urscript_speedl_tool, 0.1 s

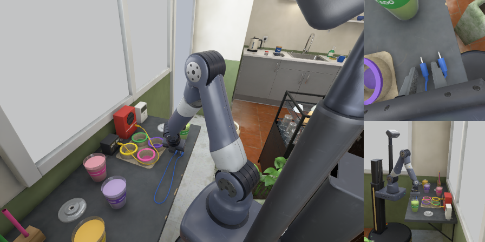R -1 658 706, 10 91 39, 96 1 -28, 30. Base. Camera 673, 3 55 84, 100 -5 0

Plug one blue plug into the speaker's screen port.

speedl(in_tool([-0.002, 0.006, -0.001, 0.00, 0.00, 0.00]), a=5)
rq_move(255)
set_base([0.000, 0.000, 0.00])
